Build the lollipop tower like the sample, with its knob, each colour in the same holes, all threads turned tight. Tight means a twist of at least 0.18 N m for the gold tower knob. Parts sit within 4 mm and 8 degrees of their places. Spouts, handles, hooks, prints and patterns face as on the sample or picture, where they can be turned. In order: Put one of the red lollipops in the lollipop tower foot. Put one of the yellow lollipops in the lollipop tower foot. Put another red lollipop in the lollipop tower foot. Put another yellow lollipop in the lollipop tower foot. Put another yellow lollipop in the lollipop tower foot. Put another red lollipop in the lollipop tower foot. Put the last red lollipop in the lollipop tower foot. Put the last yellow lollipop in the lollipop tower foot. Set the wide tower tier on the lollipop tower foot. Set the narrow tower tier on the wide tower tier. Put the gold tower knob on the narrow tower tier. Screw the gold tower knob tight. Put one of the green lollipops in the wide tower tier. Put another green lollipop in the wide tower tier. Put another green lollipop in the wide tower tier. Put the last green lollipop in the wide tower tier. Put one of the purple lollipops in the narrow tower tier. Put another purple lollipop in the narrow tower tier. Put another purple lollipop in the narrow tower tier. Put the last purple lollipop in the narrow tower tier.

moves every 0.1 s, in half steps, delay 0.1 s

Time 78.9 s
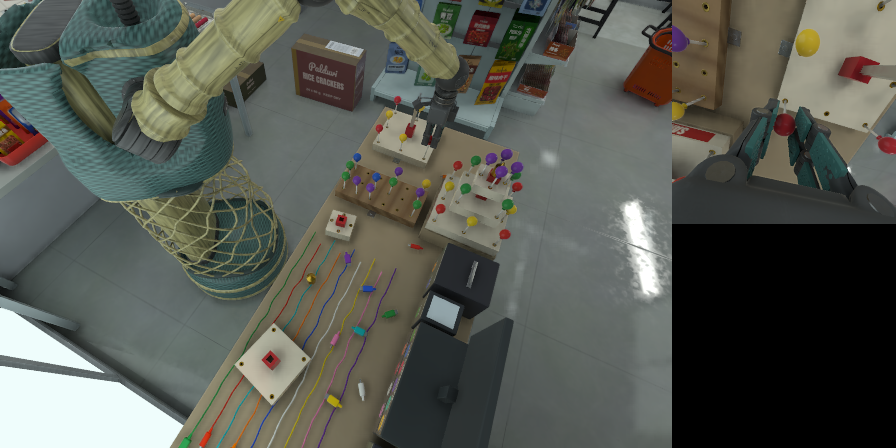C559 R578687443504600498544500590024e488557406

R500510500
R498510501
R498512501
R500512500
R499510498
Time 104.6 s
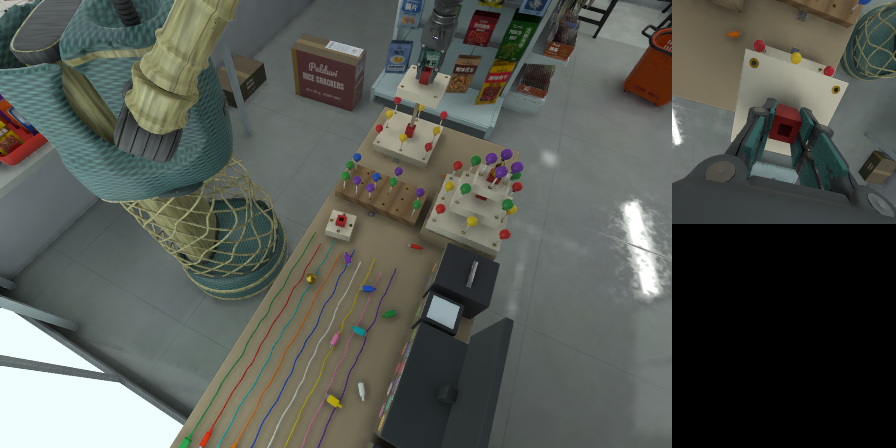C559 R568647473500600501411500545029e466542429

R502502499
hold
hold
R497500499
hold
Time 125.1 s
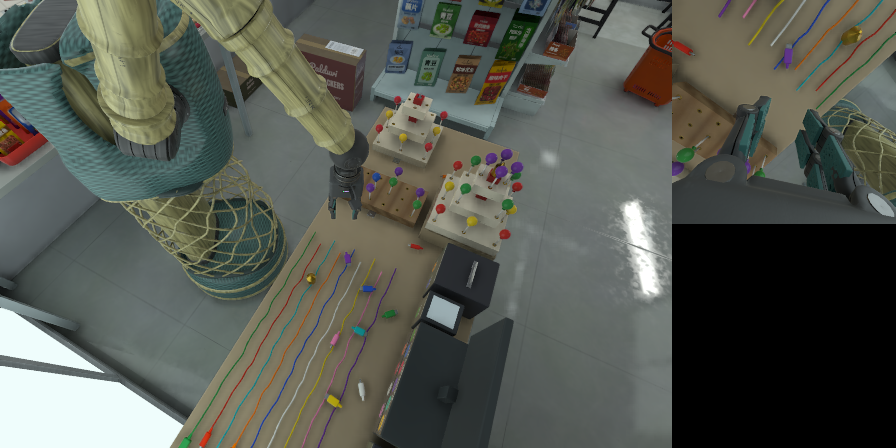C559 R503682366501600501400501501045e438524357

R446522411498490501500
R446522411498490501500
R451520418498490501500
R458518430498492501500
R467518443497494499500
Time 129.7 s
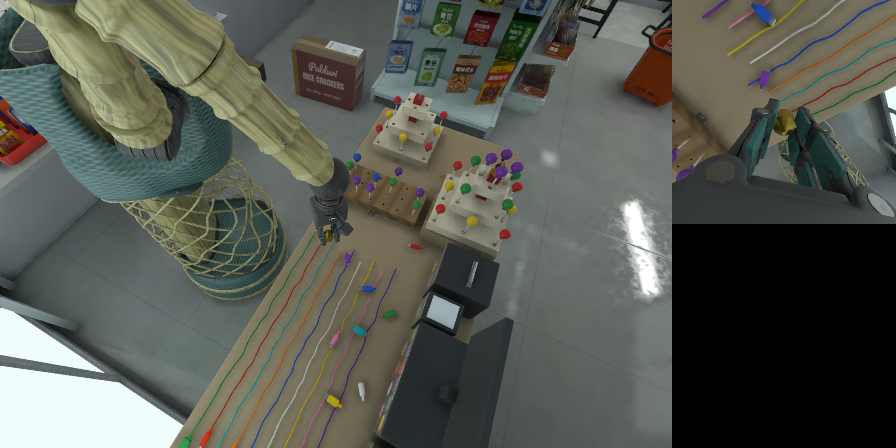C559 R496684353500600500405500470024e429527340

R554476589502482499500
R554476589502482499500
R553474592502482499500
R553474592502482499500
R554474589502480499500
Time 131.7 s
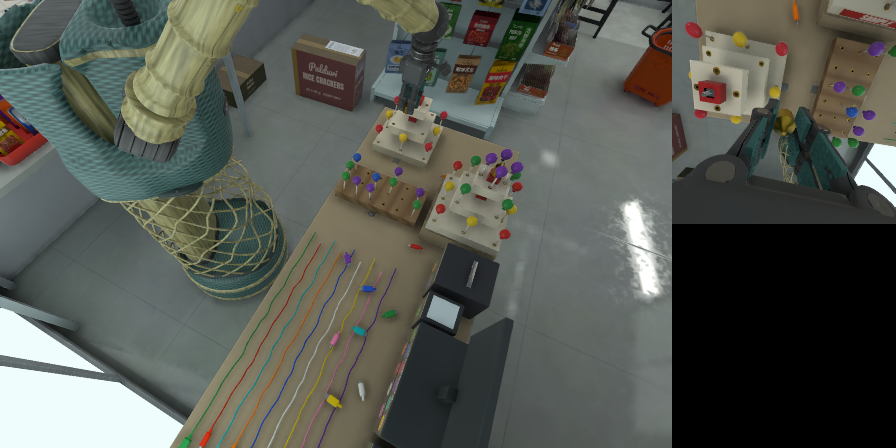C559 R555657451500600500447500415024e471540385

R547484579502484499500
R542490570502486499500
R536496560501488497500
R528504548501490497500
R515512528
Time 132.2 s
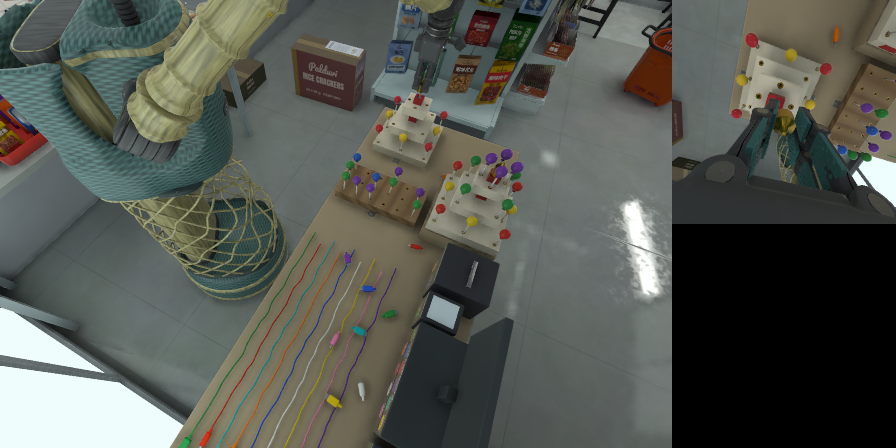C559 R567654470500600501460501409024e481549398

R506516510500498500500
R501514502500498500500
R500506500
hold
hold
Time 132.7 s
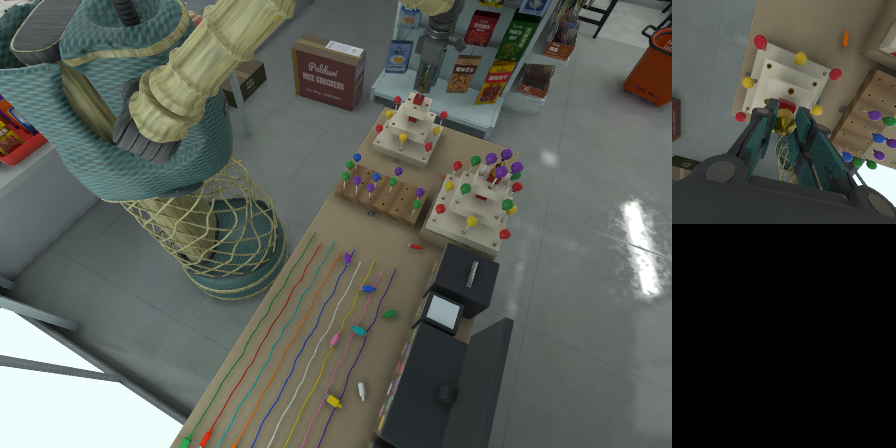C559 R568657473500600501462501408024e484552401

hold
R500500500
hold
R498500501
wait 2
R500502500
R499506498
R497510499
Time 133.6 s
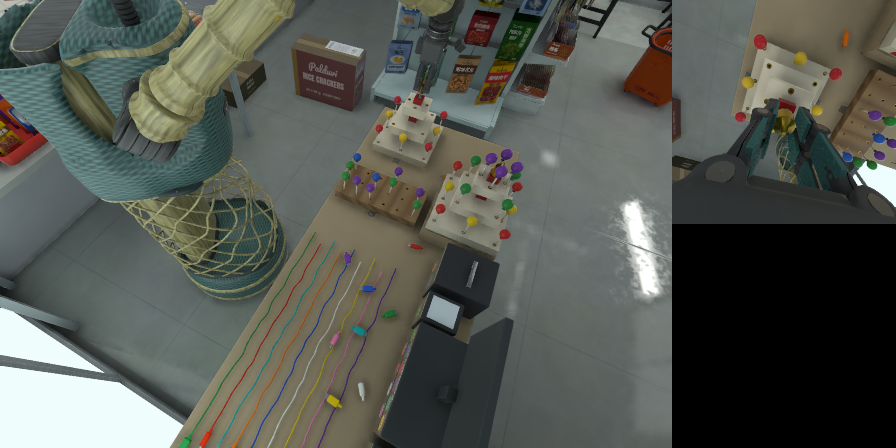C559 R568657473500600501462501408024e484552401

R497510499
R498510501
R498510501
R498512501
R498512501
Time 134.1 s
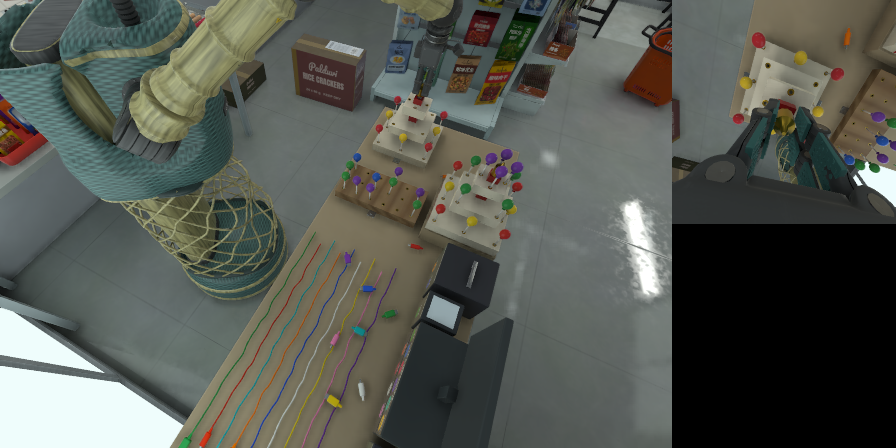C559 R568660473501600501462501408024e484553401

R498510501
R498510501
R498498501
hold
hold
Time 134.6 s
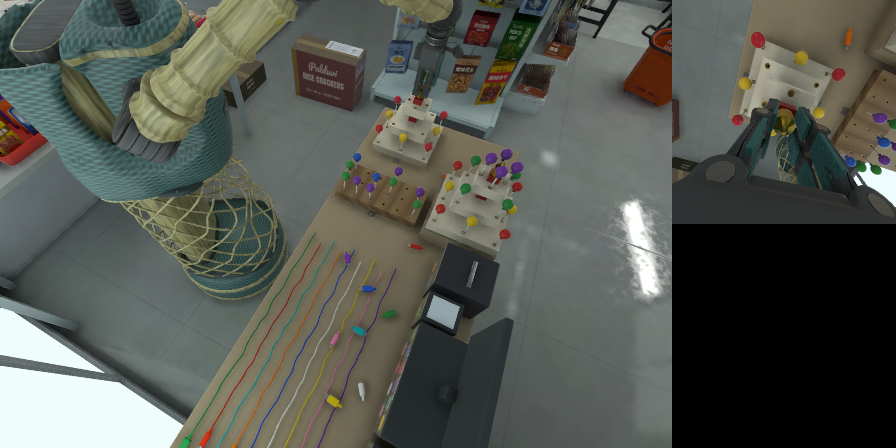C559 R568662473500600501462501408024e485554402

hold
hold
hold
R496498500501544502507
R496498500501588502500
R497498502498602501500
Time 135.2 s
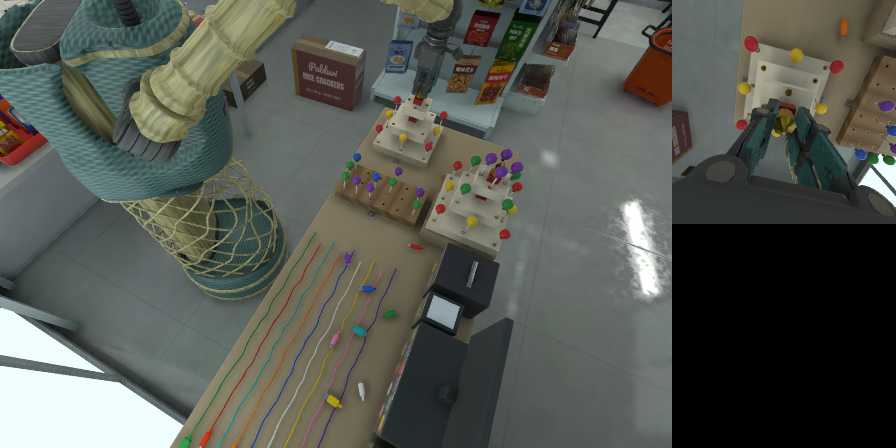C559 R568662472500600501442501418024e484553403

R497498502498600501500
R497498502498576501500
R497498502498550501500
R496498500498538501500
R496498500498536501500
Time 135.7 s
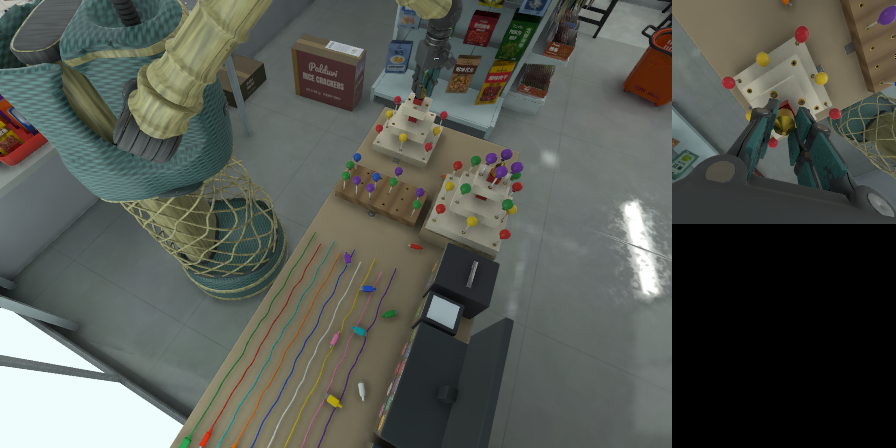C559 R568662472500600501403501475024e478548415

R496498500498536501500
R497498502498540501500
R497498502498564501500
R497498502498590501500
R497498502498602501500
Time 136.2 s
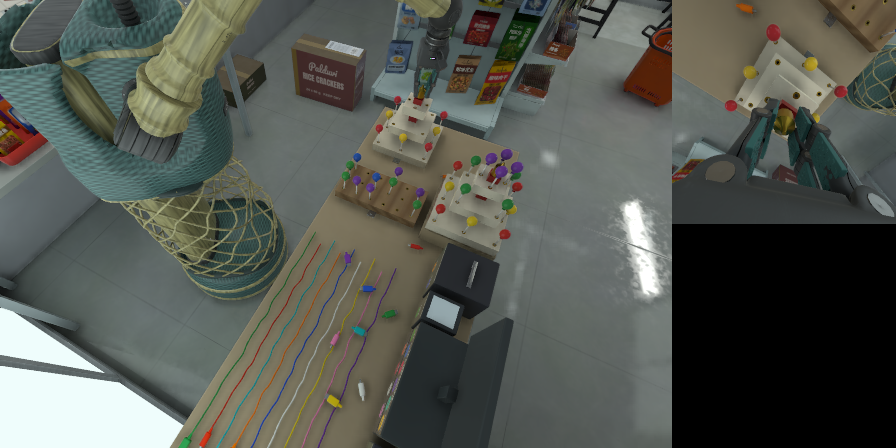C559 R568662472500600501402500522024e474547423

R497496502498604501500e468500572
R497496502498598501500e479500549
R497496502498592501500e493500516
R496496500500574500500e498500504
R496496500500550500500e498500501
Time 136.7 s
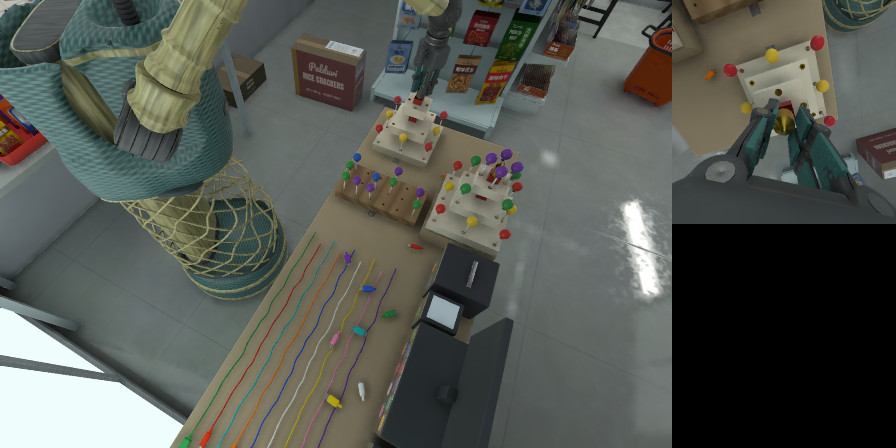C559 R568662472500600501456500590024e469547435

R497496502501536502500e502500496
R497496502501530502500e501500494
R497496502500530500500
R497496502500530500500
R495496503500530500500e499498503
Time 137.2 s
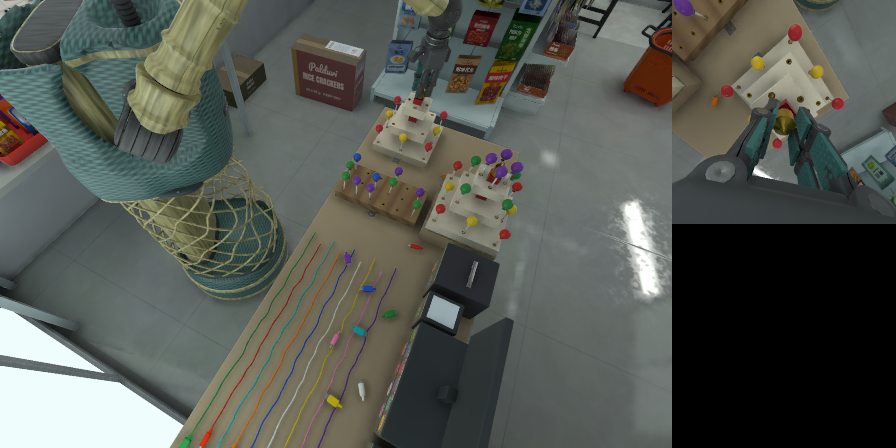C559 R568662472500600501488499599024e469547436

R497496502498548501500e503498493
R497496502501574502500e503500493
R497496502501588502500e501500494
R497496502498590501500e498500501
R497496502500590500500e498498501
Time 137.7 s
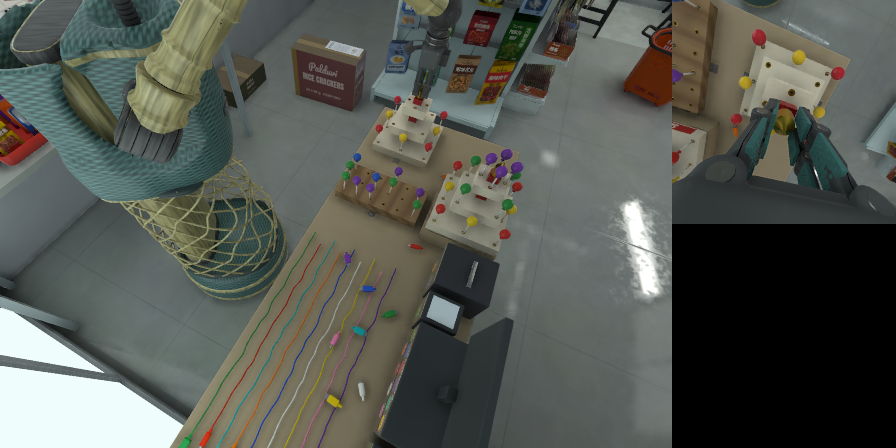C559 R568662472500600501546499589024e469547436

R497496502501592502500e500498500
R497496502501592502500e502498496
R497496502500592500500e503498493
R497496502500592500500e499500498
R497496502500578500500e498500504
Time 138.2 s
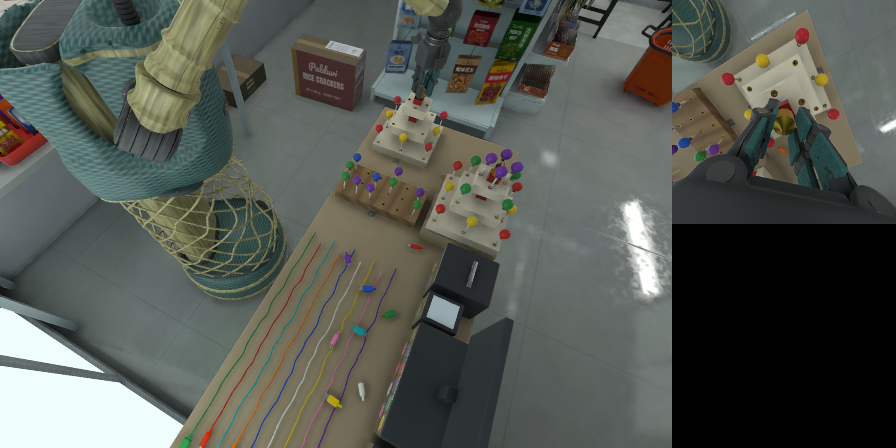C559 R568662472500600501597499524024e469547435

R497496502498554501500e498500504
R497496502501536502500e501500497
R497496502501530502500e501498494
R497496502500530500500e500500500
R497496502500530500500e499500498
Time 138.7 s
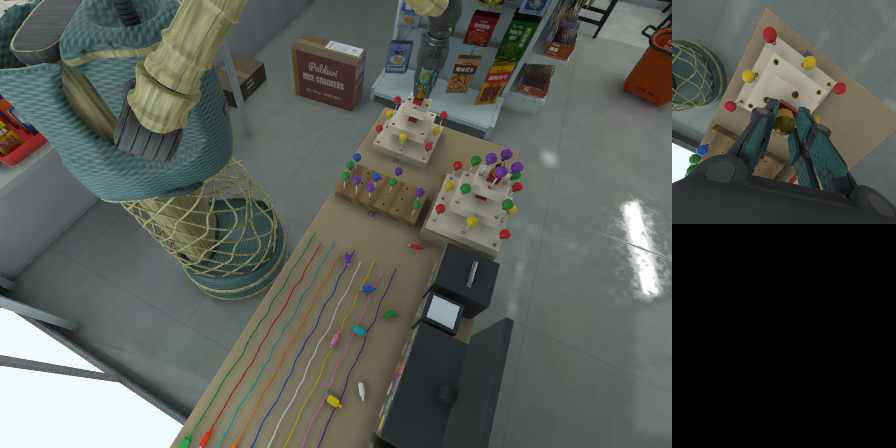C559 R568662472500600501598500481024e469547436

R497496502500530500500e501500494
R497496502500524500512e503498493
hold
R498498501500504500500
hold
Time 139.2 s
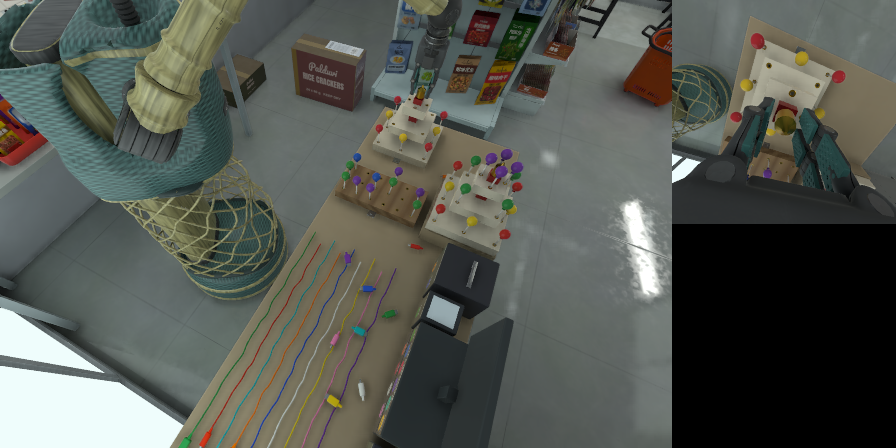C559 R568661473500600501593500462036e469547435

R499500498500476500500
R499500498500432500500
R500498500501402502500e530502434
R502500499501394502500
R502500499500394500500e534508429
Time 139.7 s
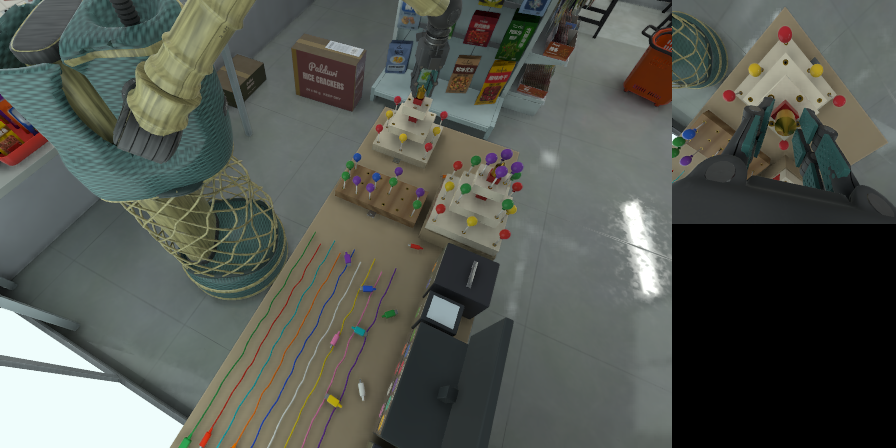C559 R568661473500600501599500515036e473547427

R498500501500392500500
R498498501502392499500
R500500500502394499500e532522435
R500502500500394500500
R502500499500394500500
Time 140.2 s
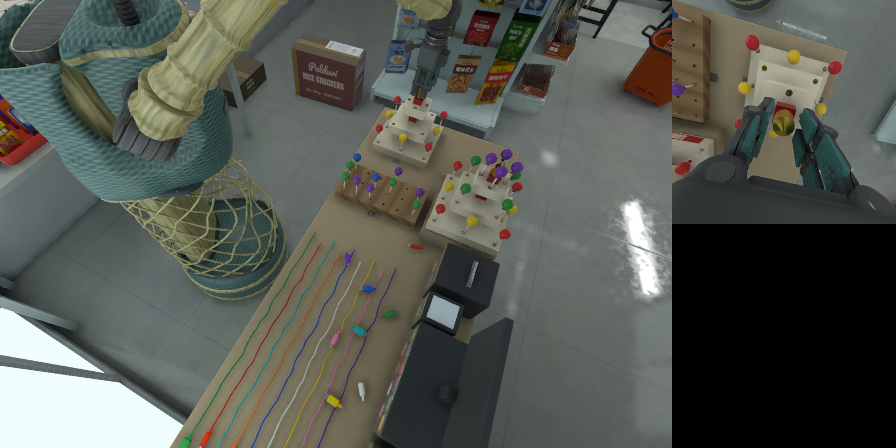C559 R568661473500600501540499592036e481550409

R500500500500392500500e532530442
R498500501500392500500
R500502500501394502500
R500500500501394502500e528538451
R500500500500392500500
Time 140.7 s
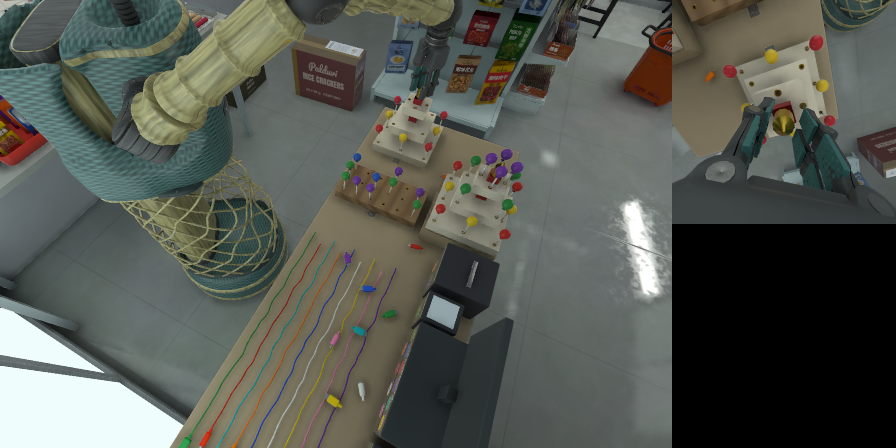C559 R568661473500600501443499582036e489558394

R500500500500392500500e526538458
R498500501500394500500
R500502500500394500500e523540465
R499500503500392500500
R500500500501392502500
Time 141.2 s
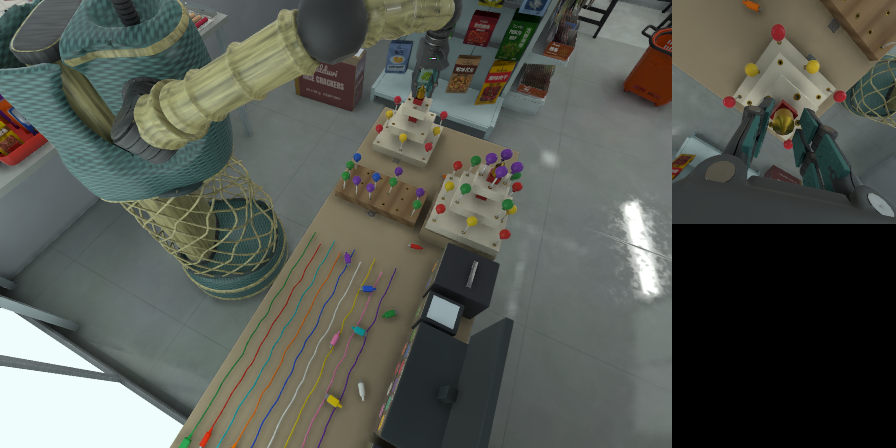C559 R568662473500600500400500495036e496569383

R498500501501392502500e520540471
R500500500500392500500
R500502500500392500500e516538476
R498500501500394500500
R498500501500394500500e515536479
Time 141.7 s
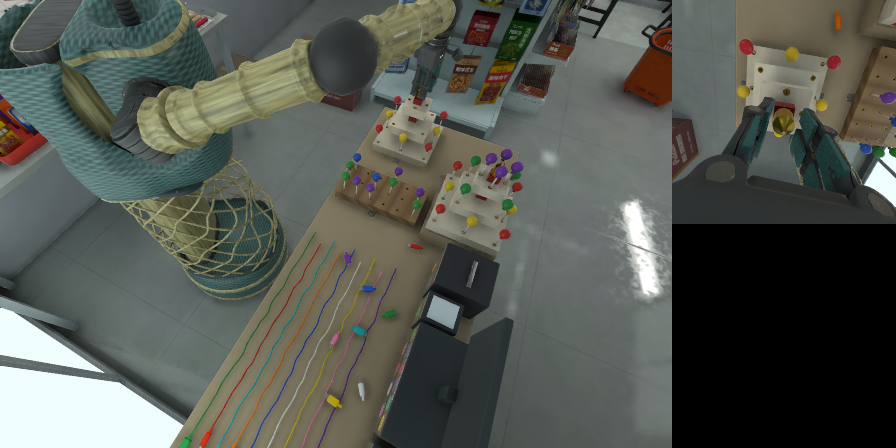C559 R568661472500600500452500412036e500579376

R498500501500392500500
R500502500501416502500
R500500500501460502500
hold
hold
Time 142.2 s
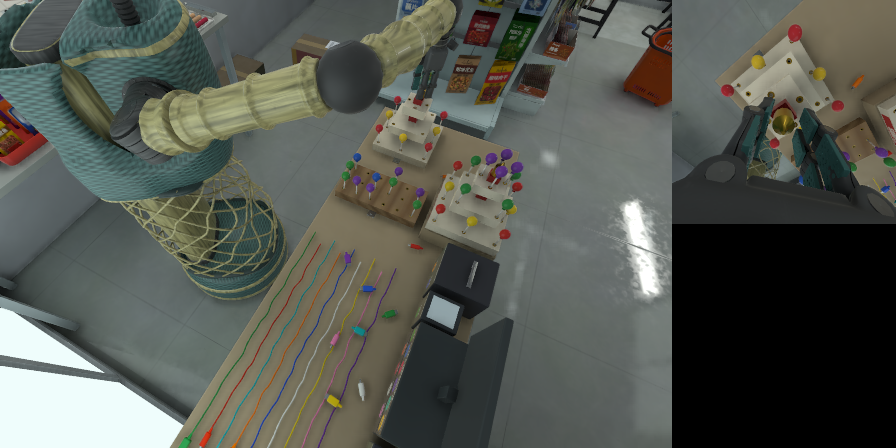C559 R568661472499600501519501402036e503586373

R499500503500500500485
hold
R500500500
hold
hold
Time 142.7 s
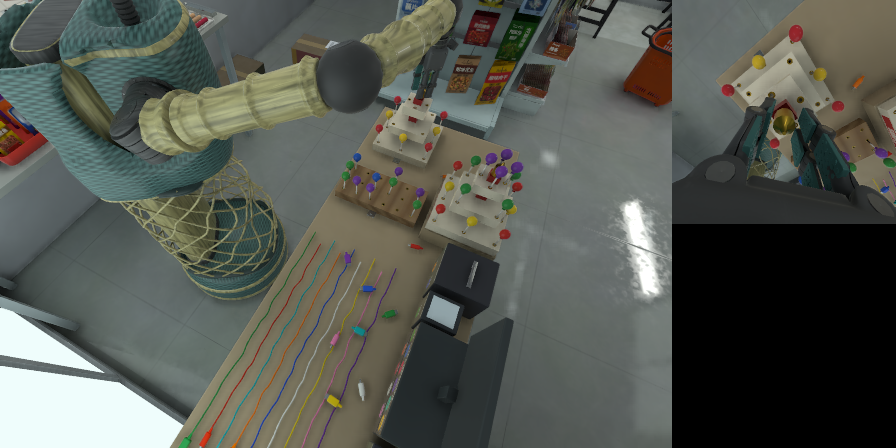C559 R568662473499600501519501402025e503586373

hold
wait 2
R500498500500544500500e495490503
R500498500499588498500
R498498501499604498500e487468513
R500498500499606498500
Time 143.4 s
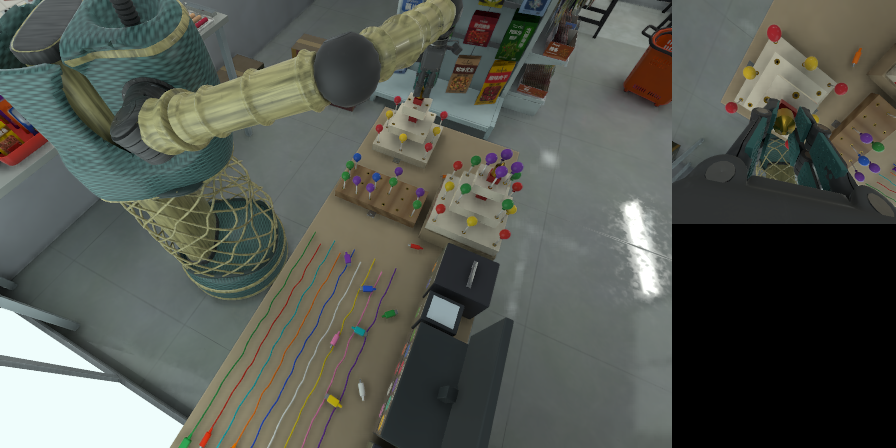C559 R568662473500600501477501403024e502583374

R500498500500606500500e486466518
R500498500498608501500
R500498500498610501500e483462525
R497498499497608499500
R497498499497584499500
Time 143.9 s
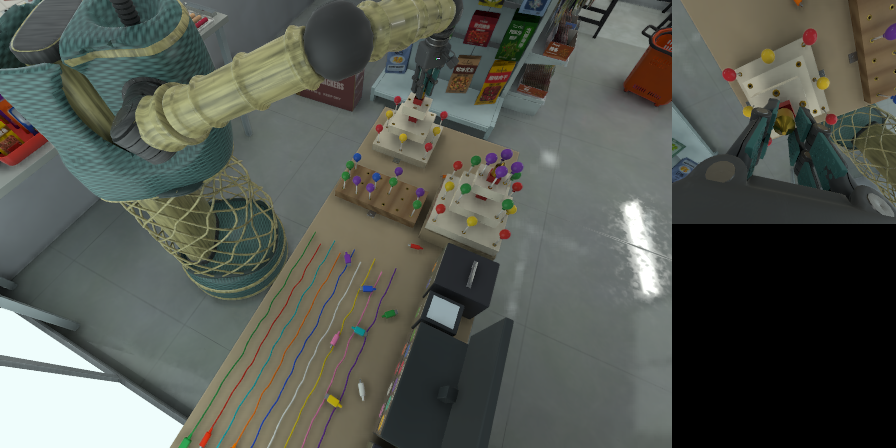C559 R568662473500600501405500469024e498574379

R497498499498556501500e490482514
R497498499500540500500
R497498499500536500500
R497498499498536501500
R497498499498538501500
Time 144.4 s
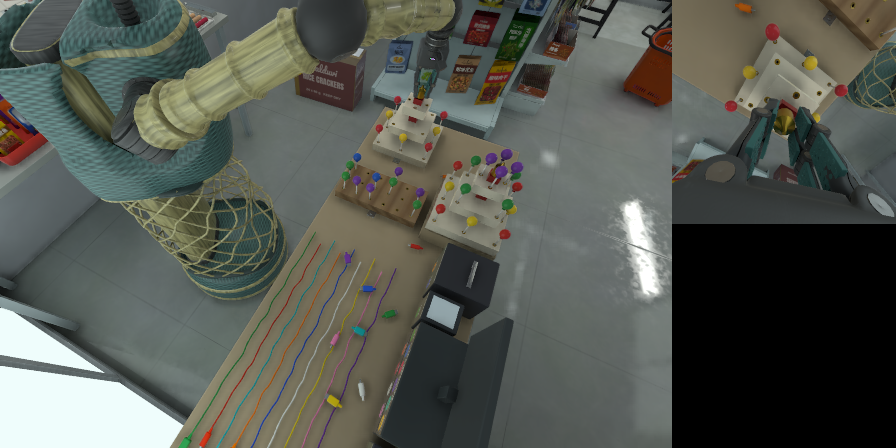C559 R568662473500600501402500518024e495568383

R497498499498560501500e488482519
R497498499498590501500
R497496499498606501500
R497496499498606501500e474464542
R497496499498584501500
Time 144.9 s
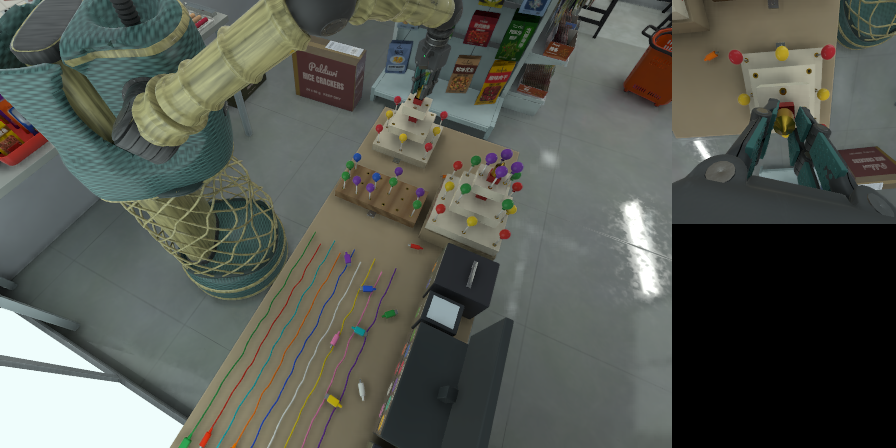C559 R568662473500600501440499580024e491561391

R497496499498556501500
R497496499498540501500
R497496499500536500500
R497496499500536500500e491490515
R497496499498538501500
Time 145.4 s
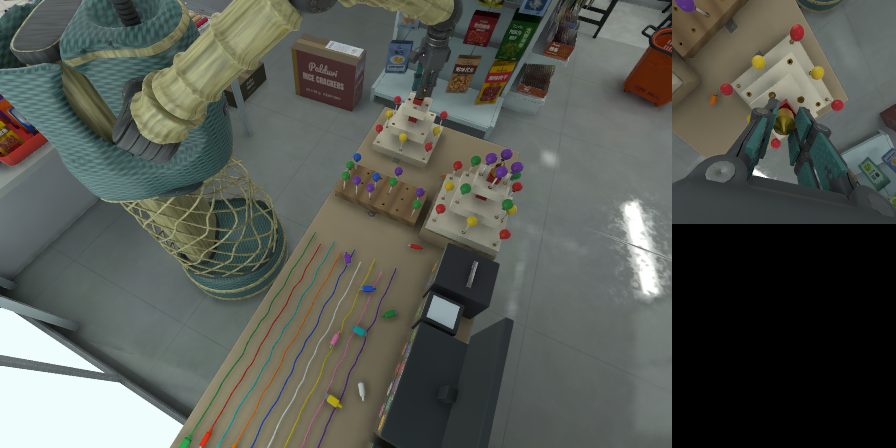C559 R568662473500600501485499599024e487556398

R496496500498560501500
R496496500498588501500e476476544
R496496500498580501500
R496496500498554501500
R496496500500540500500
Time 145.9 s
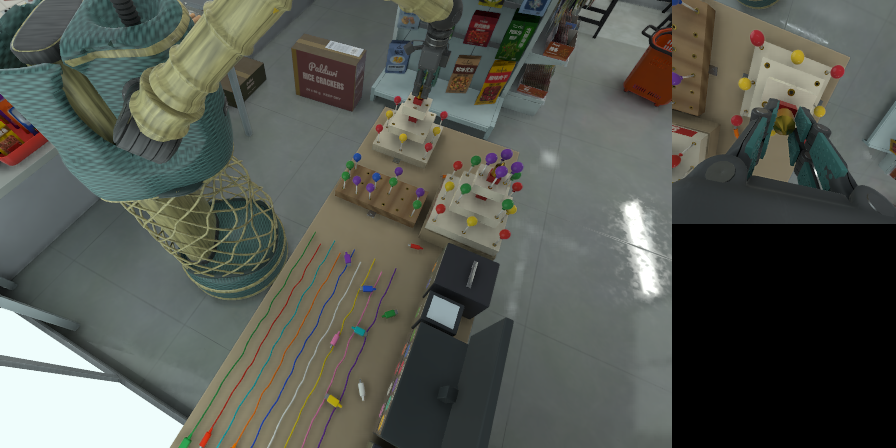C559 R568662472500600501545499589024e482552406

R496496500500536500500
R497496502498536501500
R497496502498538501500
R497496502498560501500e482490532
R496496500500590500500
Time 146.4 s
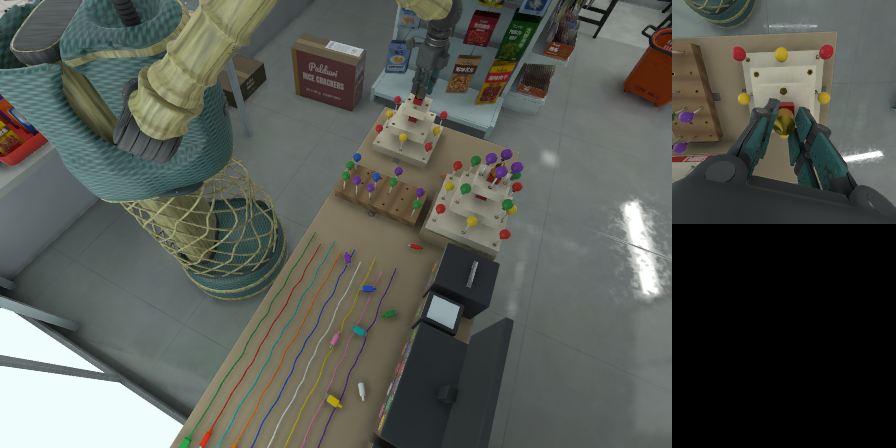C559 R568662472500600501575499566024e479549413

R497494502498606501500
R497494502498606501512e468490570
R497494502498572501500
R497496502498528501500
hold
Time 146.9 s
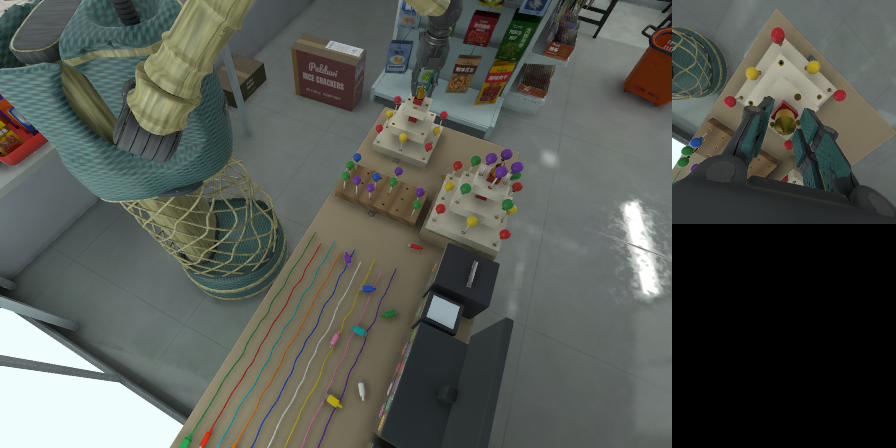C559 R568661473500600501600500492036e472547427

R500502500500496500500
R498500501500462500500
R498498501500420500500
R501500497502398499500e531508433
R502502496502394499500
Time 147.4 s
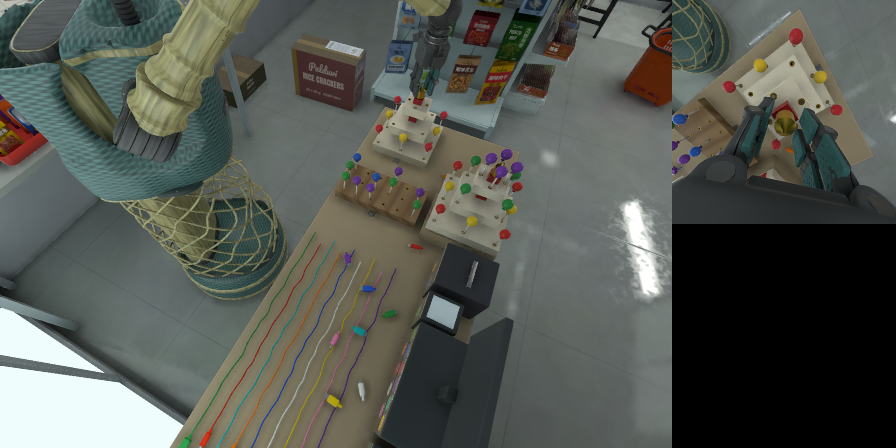C559 R568661473500600501595500531036e474547423

R502500499500394500500e533518432
R499500503500392500500
R498500501500392500500
R500500500500394500500e530528439
R500500500500394500500
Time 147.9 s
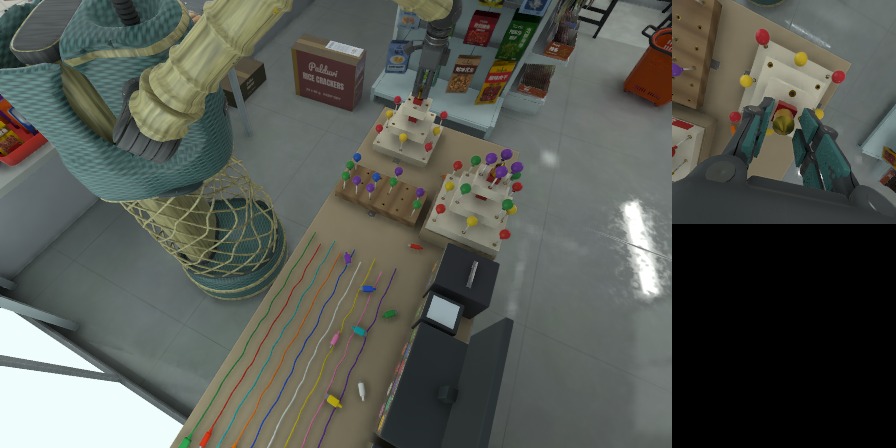C559 R568661473500600500524500597036e483552406

R500500500501392502500
R498500501501392502500
R500500500502394499500e527536450
R500500500500394500500
R500502500500392500500e527540457
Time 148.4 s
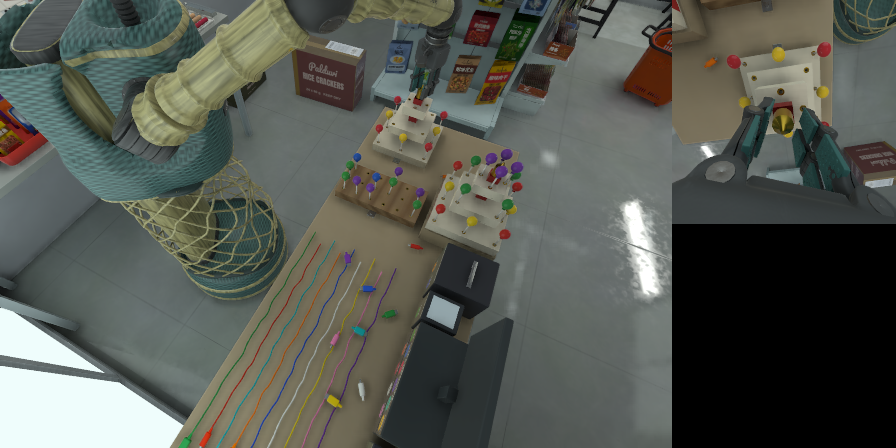C559 R568661473500600501430500571036e490561391

R498502501500392500500
R500502500500394500500
R500500500501394502500e522540467
R500498500501392502500
R500502500500392500500e520540471
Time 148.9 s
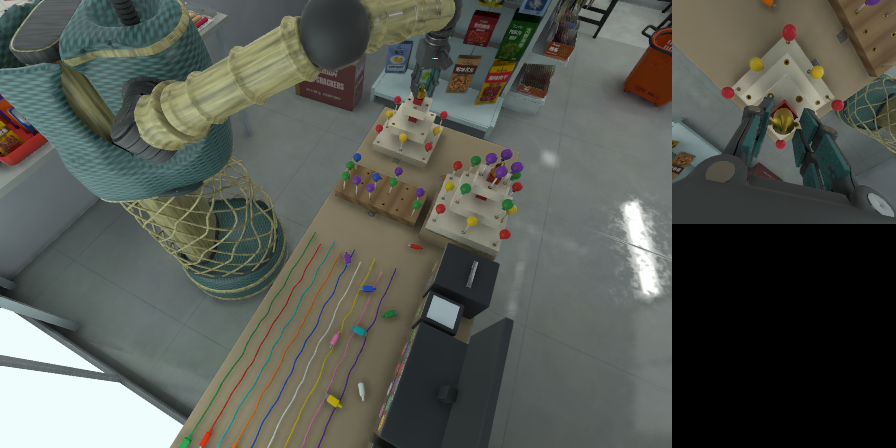C559 R568661473500600501402500478036e497571381

R498500501500392500500
R498500501500392500500e515536479
R500500500500394500500
R500500500500394500500e514536482
R499500503501392502500
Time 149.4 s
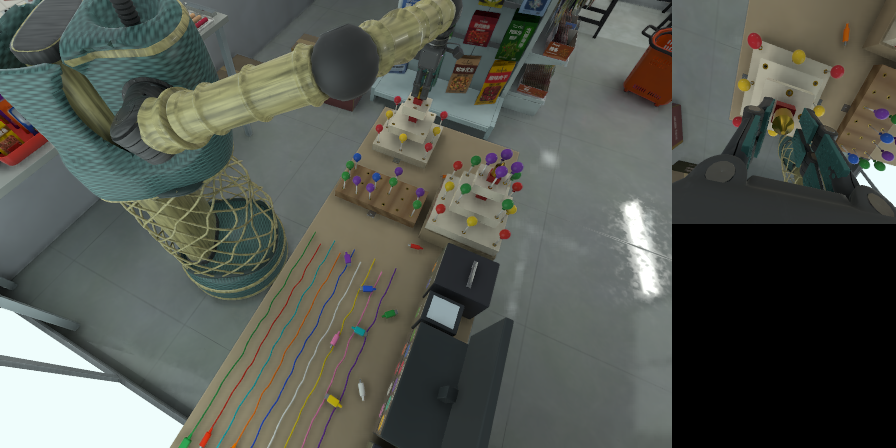C559 R568661472500600500467500406036e501581375

R498500501501392502500e514536484
R498500501500396500500
R500500500500430500500
R500500500500472500500
hold
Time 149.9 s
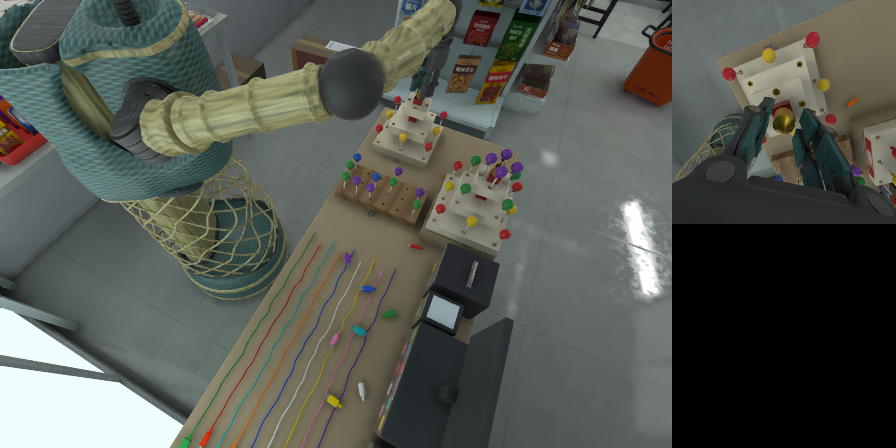C559 R568661472500600500547501412036e504588372

R498500501500500500485
hold
hold
hold
hold
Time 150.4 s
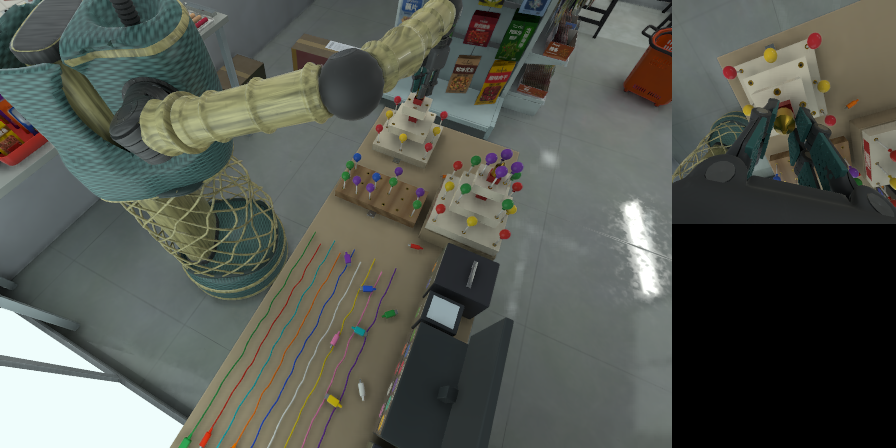C559 R568662472500600500548501412025e504588371

R500498500500500500496
hold
hold
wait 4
R500498500500544500500e497492502
R500498500500590500500
